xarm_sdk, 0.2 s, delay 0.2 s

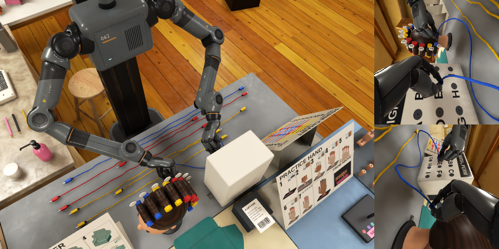R 647 -108 115, 74 -7 -67, 28 94 20, 0, tips 16 35 123, 24 56 124, 6 45 63, -14 43 57. L 643 123 123, 73 8 -68, -28 94 -20, 0, tips 16 -35 123, 24 -56 124, 6 -45 64, -14 -43 56. Camera 1031 -274 1196, -45 29 -84, 56 83 -1
right.set_servo_cartesian([647.1, -108.1, 115.3, 163.3, 45.4, 151.5])
right.set_gripper_position(0)
right.move_thumb(16.3, 34.7, 122.7)
right.move_index(24.3, 56.4, 124.5)
right.move_middle(5.6, 45.0, 63.5)
right.move_ring(-13.6, 43.2, 56.5)
left.set_servo_cartesian([642.9, 122.8, 123.5, -163.9, 44.9, -151.9])
left.set_gripper_position(0)
left.move_thumb(15.8, -34.8, 122.8)
left.move_index(24.3, -56.4, 124.4)
left.move_middle(5.6, -44.9, 63.8)
left.move_ring(-13.5, -42.5, 56.2)

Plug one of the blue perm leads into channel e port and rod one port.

right.set_servo_cartesian([655.8, -108.4, 115.1, 163.2, 45.4, 151.5])
right.move_thumb(23.3, 55.9, 114.6)
right.move_index(22.4, 35.6, 114.6)
right.move_middle(5.6, 45.1, 63.4)
right.move_ring(-13.5, 43.3, 56.5)
left.set_servo_cartesian([654.1, 123.1, 123.9, -163.9, 45.0, -151.9])
left.move_thumb(22.8, -56.1, 114.6)
left.move_index(22.4, -36.0, 114.4)
left.move_middle(5.6, -45.0, 63.8)
left.move_ring(-13.4, -42.6, 56.2)
